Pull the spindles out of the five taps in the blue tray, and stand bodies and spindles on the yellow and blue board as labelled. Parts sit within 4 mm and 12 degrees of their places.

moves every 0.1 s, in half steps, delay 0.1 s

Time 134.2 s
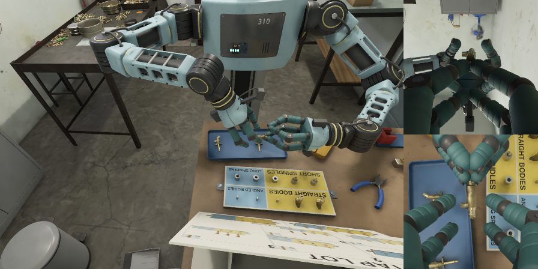C547 R527612351553584494492498400030t519477631i519523631m481523631r481477631e433568395 L540608350401501511489500401000t519507631i519492631m481493630r481504630e642609405

R509514500
hold
hold
Rt500504500i500495500m500495500r500504500
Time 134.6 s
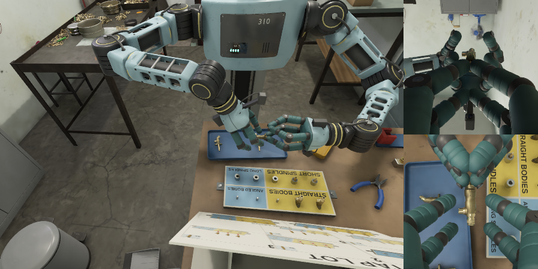C547 R528614351554584494492498400030t519477631i519523631m481523631r481477631e433570395 L540608350401501511489500401000t519507631i519492631m481493630r481504630e642609405

hold
Rt500504500i500495500r500504500
Rt500504500i500495500m500495500r500504500
Rt500504500i500495500m500495500r500504500
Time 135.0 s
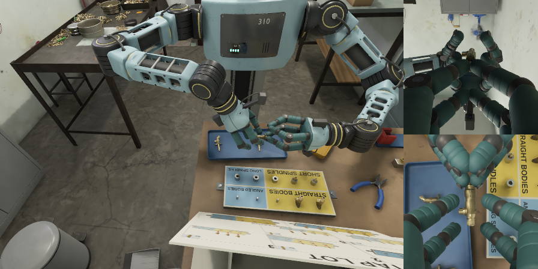C547 R529614351554584494492498400021t519481631i519518631m481518631r481481631e434570395 L540608350401501511489500401000t519507631i519492631m481493630r481504630e642609405

Rt500504500i500495500m500495500r500504500
Rt500504500i500495500m500495500r500504500
Rt500504500i500495500m500495500r500504500 Lt500491496i499517492
Rt500504500i500495500m500495500r500504500 Li499517492
